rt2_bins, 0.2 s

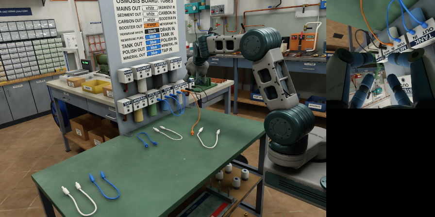R 628 -49 261, 59 -50 -63, 75 5 66, 45, tips 0 -32 158, 32 0 157, 0 32 158, -32 0 158. Base. Camera -134 903 538, 69 -64 -34, -70 -71 -8

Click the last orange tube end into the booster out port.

0 122 136 124 96 160 150 183 128 128 128 128 128 128 128 128 128 128 128 128 128 128 128
